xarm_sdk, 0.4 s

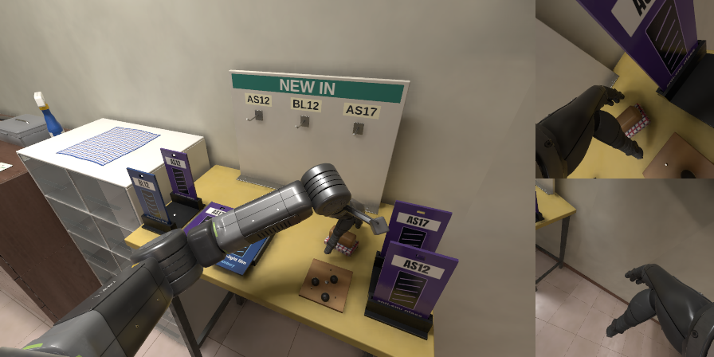R 334 -499 257, 0 0 -100, 100 0 0, 96, tips 15 -12 123, 21 106 124, 4 106 125, -13 107 122, -28 104 102. L 598 86 31, 4 10 -99, -94 35 0, 96, tips 15 13 123, 21 -106 124, 4 -106 125, -12 -107 122, -28 -104 102. Base. Head 26 29. Camera 123 37 501, 74 38 -55, 43 -90 -4
right.set_servo_cartesian([334.4, -499.3, 256.7, 179.9, -0.1, 90.0])
right.set_gripper_position(850)
right.move_thumb(14.9, -12.0, 123.1)
right.move_index(21.1, 105.6, 124.2)
right.move_middle(3.9, 106.3, 125.3)
right.move_ring(-12.6, 106.7, 121.6)
right.move_little(-28.2, 104.4, 102.2)
left.set_servo_cartesian([598.1, 86.1, 30.5, 180.0, 5.9, -110.7])
left.set_gripper_position(850)
left.move_thumb(15.1, 12.6, 122.9)
left.move_index(21.4, -106.0, 124.0)
left.move_middle(4.1, -106.3, 125.4)
left.move_ring(-12.4, -106.7, 121.7)
left.move_little(-28.4, -104.4, 102.1)
base.move(0.0, 0.0, 0.0)
head.move(25.7, 28.7)

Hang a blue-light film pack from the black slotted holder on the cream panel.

right.set_servo_cartesian([334.3, -499.3, 256.6, 179.9, -0.2, 90.0])
left.set_servo_cartesian([596.1, 87.3, 43.5, 180.0, 6.0, -110.7])
left.move_thumb(15.1, 12.3, 122.5)
left.move_index(21.3, -106.2, 123.9)
left.move_middle(4.2, -106.6, 125.4)
left.move_ring(-12.3, -106.2, 121.7)
left.move_little(-28.4, -104.5, 102.0)
base.move(0.0, 0.1, 0.0)
